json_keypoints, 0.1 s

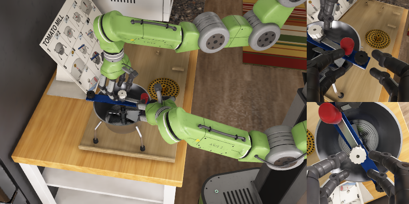R 601 -157 198, 0 -1 -100, 78 63 -1, 35, tips 18 -25 147, 18 26 147, -18 24 147, -18 -24 147. L 497 -84 183, 7 -80 -60, -100 -8 0, 44, tips 18 30 146, 18 -30 147, -18 -30 146, -18 30 146. Base. Camera 629 595 1003, -12 -64 -76, -98 19 0
{"right": {"points": [601.6, -156.9, 318.4, 579.8, -174.7, 198.6, 622.6, -140.3, 198.3], "thumb": [18.1, -25.3, 146.9], "index": [18.4, 25.6, 146.7], "middle": [-18.4, 24.1, 146.8], "ring": [-18.4, -24.0, 146.9]}, "left": {"points": [489.2, 11.6, 254.8, 465.3, -86.5, 182.5, 529.2, -81.2, 182.6], "thumb": [18.4, 30.3, 146.2], "index": [18.4, -29.9, 146.7], "middle": [-18.4, -30.1, 146.5], "ring": [-18.4, 30.1, 146.5]}, "base": [0.0, 0.0, 0.000]}

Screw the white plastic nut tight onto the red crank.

{"right": {"points": [607.1, -150.0, 318.6, 596.7, -174.9, 198.5, 616.8, -124.4, 198.6], "thumb": [18.8, -25.2, 146.9], "index": [18.4, 25.5, 146.9], "middle": [-18.4, 24.4, 146.9], "ring": [-18.4, -25.0, 146.7]}, "left": {"points": [489.0, 11.9, 254.8, 465.1, -86.3, 182.6, 528.9, -81.0, 182.6], "thumb": [18.4, 30.9, 145.9], "index": [18.4, -30.3, 146.7], "middle": [-18.4, -30.2, 147.0], "ring": [-18.4, 30.2, 147.0]}, "base": [-0.1, 0.0, 0.000]}
